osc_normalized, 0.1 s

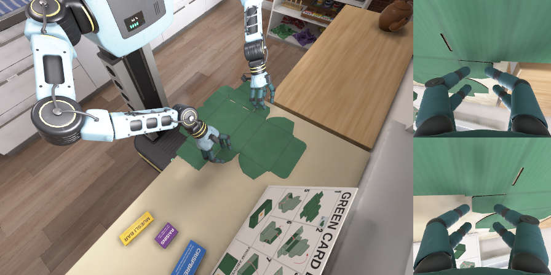R 521 -110 775, 50 21 -84, -11 98 18, 40, tips 19 -29 131, 19 28 131, -19 28 131, -19 -28 131. L 520 195 769, 49 -20 -85, 10 98 -17, 23, tips 20 11 126, 19 -28 131, -19 -28 131, -19 28 131. Base. Camera 719 -394 1443, -36 38 -85, 78 63 -5

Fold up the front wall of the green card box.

[-0.008, -0.001, -0.014, 0.004, 0.001, 0.000, 0.29, 0.000, 0.000, 0.000, 0.000, 0.000, 0.000, 0.000, 0.000, 0.000, 0.000, 0.000, 0.000, -0.002, 0.001, 0.001, 0.000, 0.000, 0.000, 0.31, 0.000, 0.000, 0.000, 0.000, 0.000, 0.000, 0.000, 0.000, 0.000, 0.000, 0.000, 0.000, 0.000, 0.000, 0.000]
